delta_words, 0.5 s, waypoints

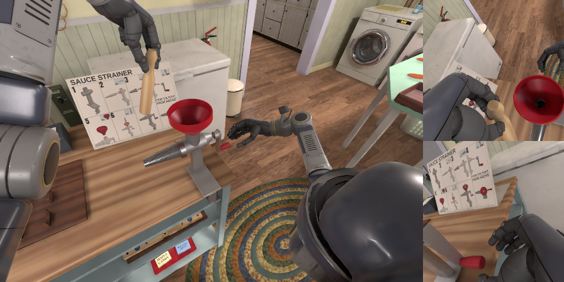R 91 514 518, -78 47 -42, -48 0 88, 44, tips 15 17 124, 21 76 125, 4 76 125, -12 77 122, -28 79 109. L -139 182 416, 7 98 -17, -26 -15 -95, 9, tips 15 -34 124, 24 -60 125, 6 -57 124, -10 -43 56, -22 -41 51. Base. Camera 595, 0 71 70, 100 0 0

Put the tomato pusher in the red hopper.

R right 0 tipaway 0 open 1t500500500i500500500m500500500r500500500l500500500 L right 75 down 2 away 18 tipaway 3 cw 12 tipright 15 close 9t502480492i498512496m500508496r500500500l501501501 B500500500
